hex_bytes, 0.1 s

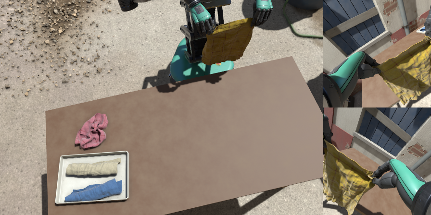R 158 1004 860, 29 91 -28, 33 -37 -87, 0, tips 17 40 125, 25 52 126, 9 50 127, -13 47 122, -27 49 109. L 373 1008 900, -16 92 -36, -5 36 93, 0, tips 15 -48 124, 24 -54 127, 5 -50 126, -13 -47 122, -28 -48 110. Base. Camera 2154, -6 91 42, 100 7 0

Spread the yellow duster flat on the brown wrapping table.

7ED7D884C81F7F67FAFFB8008008008008008008008008008008008008008008007F282184D7F37E9805FFF800800800800800800800800800800800800800800800800800800
